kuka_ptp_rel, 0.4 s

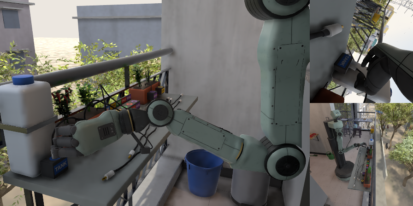R joints -42 -14 130 26 -40 -105, 434 368 89, 91 35 -23, -35 93 0, 10, tips 22 35 128, 24 77 131, 8 52 90, -13 48 80. Torso joints 536. Base. Camera -155 613 371, 68 -68 -28, -70 -71 0

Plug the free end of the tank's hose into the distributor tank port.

PTP_REL {A1 4.00, A2 -2.51, A3 7.51, A4 -5.18, A5 -7.20, A6 7.43}
GRIP(21.8)
SET_thumb({thumb_x -0.1, thumb_y -5.3, thumb_z 0.4})
SET_index({index_x -0.5, index_y 5.4, index_z 0.0})
